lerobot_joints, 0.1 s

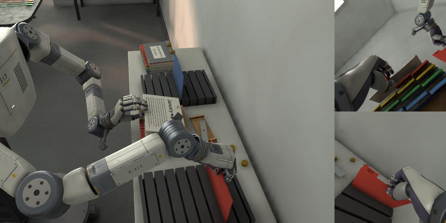R joints 75 31 -60 64 56 -58 16, 782 -219 148, 17 3 -98, 96 22 18, 0, tips 15 41 124, 21 52 125, 3 52 124, -13 52 122, -28 50 109. L joints 33 30 -80 105 -94 -80 92, 535 66 125, 99 11 6, 3 21 -98, 16, tips 15 -31 124, 21 -62 125, 4 -61 125, -12 -61 121, -27 -61 109. Torso joints 571. Base. Camera 644 -739 818, -2 76 -65, 100 3 0
{"right_j1.pos": 75.3, "right_j2.pos": 31.2, "right_j3.pos": -60.3, "right_j4.pos": 63.6, "right_j5.pos": 56.3, "right_j6.pos": -57.7, "right_j7.pos": 15.9, "right_grip.pos": 0, "right_thumb_x.pos": 14.9, "right_thumb_y.pos": 40.6, "right_thumb_z.pos": 123.6, "right_index_x.pos": 21.4, "right_index_y.pos": 51.6, "right_index_z.pos": 125.2, "right_middle_x.pos": 2.6, "right_middle_y.pos": 52.0, "right_middle_z.pos": 124.4, "right_ring_x.pos": -13.1, "right_ring_y.pos": 51.9, "right_ring_z.pos": 122.1, "right_little_x.pos": -27.7, "right_little_y.pos": 49.8, "right_little_z.pos": 109.3, "left_j1.pos": 33.2, "left_j2.pos": 30.1, "left_j3.pos": -79.5, "left_j4.pos": 104.6, "left_j5.pos": -94.0, "left_j6.pos": -79.5, "left_j7.pos": 92.5, "left_grip.pos": 16, "left_thumb_x.pos": 15.5, "left_thumb_y.pos": -30.6, "left_thumb_z.pos": 124.1, "left_index_x.pos": 20.8, "left_index_y.pos": -61.6, "left_index_z.pos": 125.1, "left_middle_x.pos": 4.3, "left_middle_y.pos": -60.7, "left_middle_z.pos": 125.2, "left_ring_x.pos": -11.7, "left_ring_y.pos": -60.6, "left_ring_z.pos": 121.2, "left_little_x.pos": -27.4, "left_little_y.pos": -61.3, "left_little_z.pos": 109.1, "t1.pos": 571.3, "forward.pos": 0.0, "left.pos": 0.0, "turn_left.pos": 0.0}

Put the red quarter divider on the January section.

{"right_j1.pos": 76.1, "right_j2.pos": 31.2, "right_j3.pos": -60.1, "right_j4.pos": 63.8, "right_j5.pos": 56.3, "right_j6.pos": -58.7, "right_j7.pos": 16.4, "right_grip.pos": 0, "right_thumb_x.pos": 20.5, "right_thumb_y.pos": 76.9, "right_thumb_z.pos": 102.0, "right_index_x.pos": 18.8, "right_index_y.pos": 31.0, "right_index_z.pos": 114.3, "right_middle_x.pos": 4.9, "right_middle_y.pos": 43.3, "right_middle_z.pos": 119.6, "right_ring_x.pos": -11.5, "right_ring_y.pos": 44.3, "right_ring_z.pos": 118.4, "right_little_x.pos": -26.8, "right_little_y.pos": 48.4, "right_little_z.pos": 108.6, "left_j1.pos": 31.5, "left_j2.pos": 30.5, "left_j3.pos": -81.8, "left_j4.pos": 107.7, "left_j5.pos": -95.8, "left_j6.pos": -81.9, "left_j7.pos": 89.8, "left_grip.pos": 17, "left_thumb_x.pos": 15.0, "left_thumb_y.pos": -30.6, "left_thumb_z.pos": 123.9, "left_index_x.pos": 20.6, "left_index_y.pos": -61.1, "left_index_z.pos": 125.8, "left_middle_x.pos": 4.3, "left_middle_y.pos": -61.3, "left_middle_z.pos": 125.3, "left_ring_x.pos": -12.6, "left_ring_y.pos": -60.8, "left_ring_z.pos": 121.2, "left_little_x.pos": -27.3, "left_little_y.pos": -63.1, "left_little_z.pos": 109.3, "t1.pos": 571.3, "forward.pos": -0.2, "left.pos": -0.1, "turn_left.pos": 0.0}
